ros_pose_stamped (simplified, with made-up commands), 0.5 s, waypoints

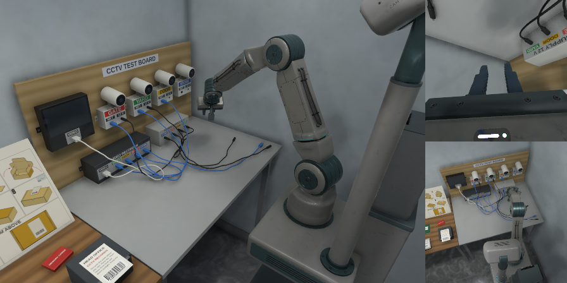R 638 -202 158, 45 -48 -75, 72 69 0, 28. Base. Camera -84 785 717, 49 -71 -51, -81 -59 3
pose: {position: {x: 0.6377, y: -0.2024, z: 0.1584}, orientation: {x: 0.368, y: 0.861, z: -0.138, w: 0.323}}
gripper: {position: 0.0277}
base: {forward: 0.0000, left: 0.0000, turn_left: 0.000}

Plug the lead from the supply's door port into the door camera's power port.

pose: {position: {x: 0.5366, y: -0.2862, z: 0.0640}, orientation: {x: 0.612, y: 0.734, z: -0.186, w: 0.228}}
